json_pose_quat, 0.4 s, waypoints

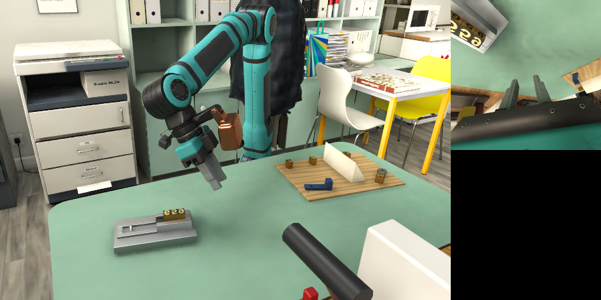R 443 -496 935, 42 31 -85, -59 81 0, 31. Camera 1015 -931 1353, -71 56 -43, 62 79 1
{"arm": {"position": [0.443, -0.496, 0.935], "rotation": [0.258, -0.298, 0.915, 0.086], "gripper": 0.031}}

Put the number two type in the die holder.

{"arm": {"position": [0.478, -0.371, 0.935], "rotation": [0.279, -0.063, 0.958, 0.018]}}
